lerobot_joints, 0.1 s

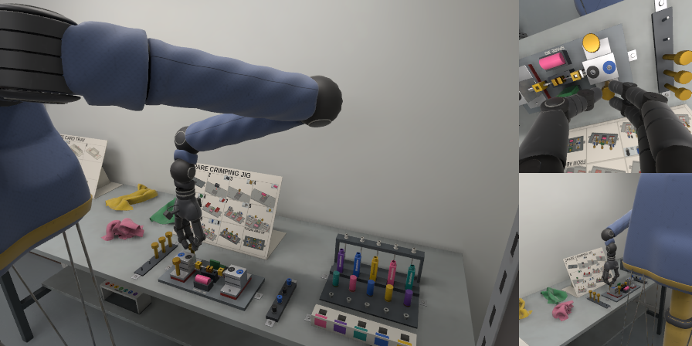R joints 76 39 -112 125 -71 -26 104, 489 -159 899, 0 0 -100, 35 94 0, 10, tips 0 -17 176, 15 14 178, -15 18 178. Torso joints 915. Base. Camera -276 -783 1543, 83 40 -38, 42 -91 -3
{"j1.pos": 75.9, "j2.pos": 38.8, "j3.pos": -111.7, "j4.pos": 125.0, "j5.pos": -70.8, "j6.pos": -26.4, "j7.pos": 104.2, "grip.pos": 7, "thumb_x.pos": 0.0, "thumb_y.pos": -16.7, "thumb_z.pos": 175.6, "index_x.pos": 15.2, "index_y.pos": 14.4, "index_z.pos": 177.6, "middle_x.pos": -15.2, "middle_y.pos": 17.7, "middle_z.pos": 178.1, "t1.pos": 914.9, "forward.pos": 0.0, "left.pos": 0.0, "turn_left.pos": 0.0}

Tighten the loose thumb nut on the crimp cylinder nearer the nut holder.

{"j1.pos": 74.9, "j2.pos": 39.3, "j3.pos": -110.4, "j4.pos": 124.8, "j5.pos": -71.7, "j6.pos": -26.8, "j7.pos": 129.3, "grip.pos": 0, "thumb_x.pos": 0.0, "thumb_y.pos": 8.8, "thumb_z.pos": 162.5, "index_x.pos": 15.2, "index_y.pos": -6.0, "index_z.pos": 168.4, "middle_x.pos": -15.2, "middle_y.pos": -4.1, "middle_z.pos": 168.3, "t1.pos": 916.0, "forward.pos": 0.1, "left.pos": -0.1, "turn_left.pos": 0.0}
